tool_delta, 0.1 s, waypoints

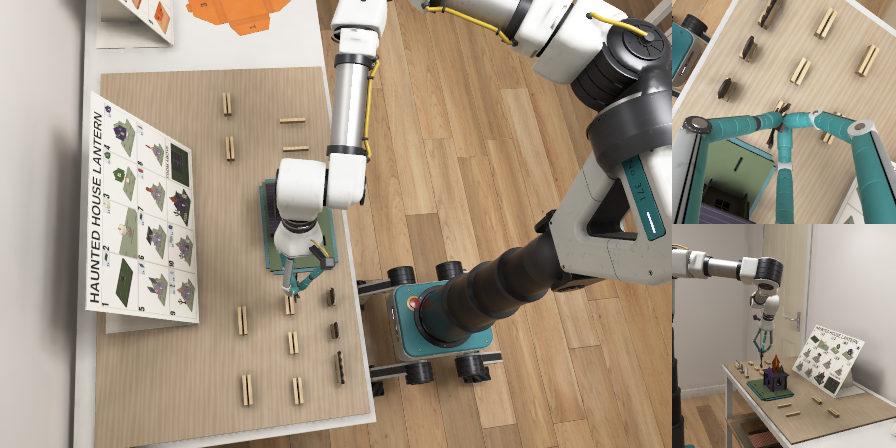R 50 1021 227, 4 94 -35, -99 0 -13, 0, tips 0 -8 199, 4 3 199, -4 4 199. Base. Camera 1174, 12 94 33, 99 -12 0

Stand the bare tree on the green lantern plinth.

R456493491501498499508t500513496i485490492m515491493 B500500500
